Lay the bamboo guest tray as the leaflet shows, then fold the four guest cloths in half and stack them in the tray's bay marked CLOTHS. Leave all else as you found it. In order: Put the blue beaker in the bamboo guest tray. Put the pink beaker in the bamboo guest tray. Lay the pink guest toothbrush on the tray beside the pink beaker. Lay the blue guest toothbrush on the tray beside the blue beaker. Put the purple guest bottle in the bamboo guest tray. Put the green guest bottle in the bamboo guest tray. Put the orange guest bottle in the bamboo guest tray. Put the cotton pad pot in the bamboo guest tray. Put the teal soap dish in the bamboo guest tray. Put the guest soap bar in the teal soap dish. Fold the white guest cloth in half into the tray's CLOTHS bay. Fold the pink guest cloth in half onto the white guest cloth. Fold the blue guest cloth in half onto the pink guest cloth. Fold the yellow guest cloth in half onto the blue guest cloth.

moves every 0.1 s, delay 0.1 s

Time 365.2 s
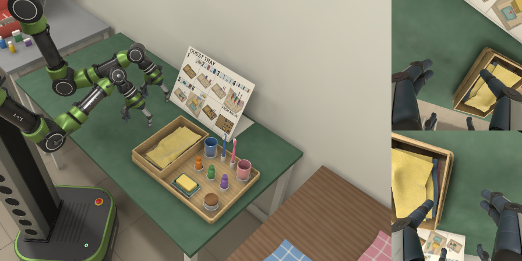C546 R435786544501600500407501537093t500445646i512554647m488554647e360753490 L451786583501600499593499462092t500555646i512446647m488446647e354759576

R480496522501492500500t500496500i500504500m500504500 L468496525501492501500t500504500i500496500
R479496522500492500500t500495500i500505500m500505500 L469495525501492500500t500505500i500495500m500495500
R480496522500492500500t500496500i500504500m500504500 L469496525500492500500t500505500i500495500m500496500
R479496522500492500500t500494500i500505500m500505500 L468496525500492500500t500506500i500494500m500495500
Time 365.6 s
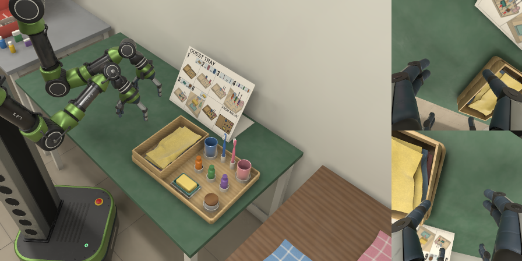C546 R428785551501600500404501529103t500439646i512560647m488560647e358752492 L441785592501600500596499471104t500561646i512440647m488440647e346759575

R480496522500492500500i500505500m500505500 L468496525500492501500m500495500
R480496522500492500500t500495500i500506500m500506500 L468496525501492501500t500505500i500495500m500495500
R480495522500492500500t500496500m500505500 L469496525501492500500t500505500i500495500m500495500
R480495522501492500500t500495500i500505500m500505500 L469496524501492500500t500505500i500495500m500495500
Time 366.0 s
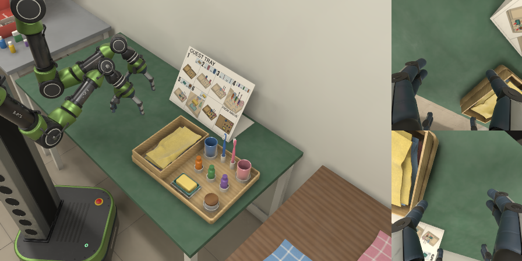C546 R422784559501600500402501520116t500433646i512566647m488566647e357752494 L431784600500600500598500480117t500568646i512434647m488434647e339759572

R480495523501492500500t500495500i500504500m500504500 L469496524500492500500t500504500i500496500m500495500
R480496523500492500500t500496500i500504500m500504500 L469495523500492500500t500504500i500496500m500496500
R481496522500493501500t500496500i500504500m500504500 L469496523500493501500t500504500i500496500m500496500
R483497519500494501500 L473496520501493501500
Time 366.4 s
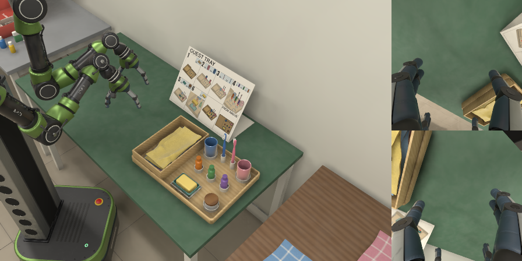C546 R416783566501600500401501511126t500427646i512572647m488572647e356751497 L421782608501600500599499488126t500573646i512428647m488428647e335759568

R486497516500495500500t500498500i500502500m500502500 L477497517501494501500t500502500i500498500
R489498512501496500500t500499500 L483497512
R492498508501497500500 L488498508500497500500
L493499504
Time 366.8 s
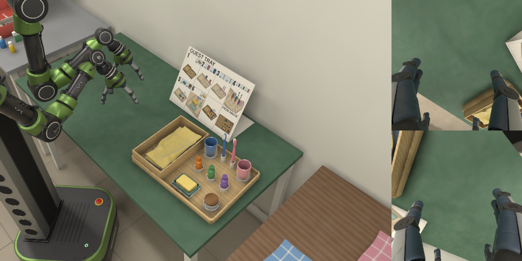C546 R413782571500600500400500506126t500425645i512574647m488574647e355751499 L415782613500600500600500494126t500575646i512426647m488426647e334758566

hold
R498499500500499500500 L498499500
hold
hold
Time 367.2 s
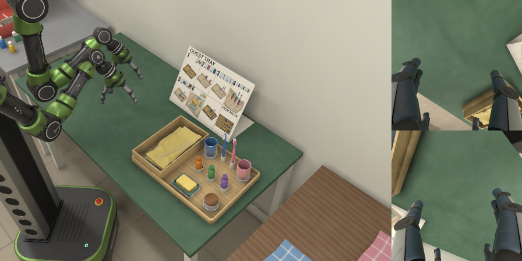C546 R412782572500600500400500505126t500425645i512574647m488574647e355750499 L415782614500600500600500495126t500575646i512426647m488426647e334758566

hold
hold
hold
hold
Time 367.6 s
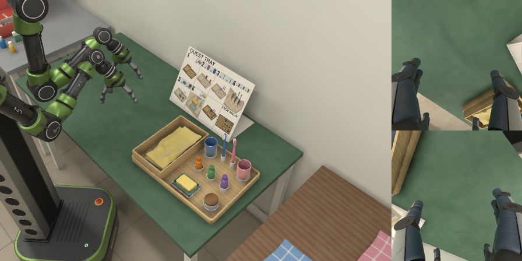C546 R412782572500600500400500505126t500425645i512574647m488574647e355750500 L414782614500600500600500495126t500575646i512426647m488426647e334758566

hold
hold
hold
hold
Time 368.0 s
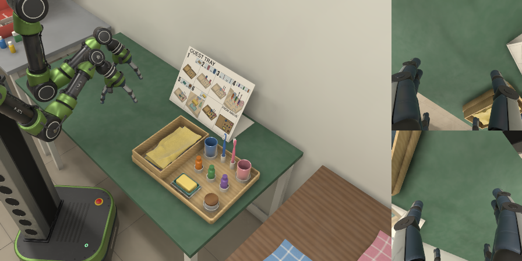C546 R412782572500600500400500505126t500425645i512574647m488574647e355750500 L414782614500600500600500495126t500575646i512426647m488426647e334758566

done
